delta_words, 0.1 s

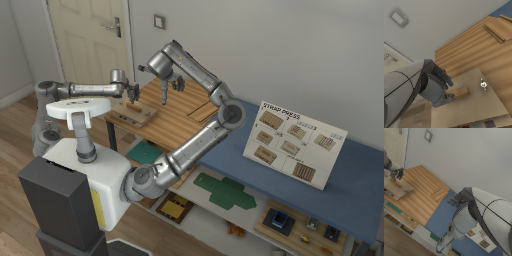R -64 854 1222, 0 100 -1, 45 1 89, 104, tips 9 -10 133, 25 112 135, 7 113 135, -11 113 131. L -285 1150 1581, 1 100 -1, -37 0 -93, 17, tips 16 -34 134, 26 -67 136, 7 -67 135, -11 -43 71. Base. Camera 1258, 2 65 76, 100 -4 0

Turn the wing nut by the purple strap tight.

R right 0t500500500i500500500r500500500 L right 17 near 13 ccw 17 tipleft 1 open 1t500500499i500500500m500500499r500500500 B500500500
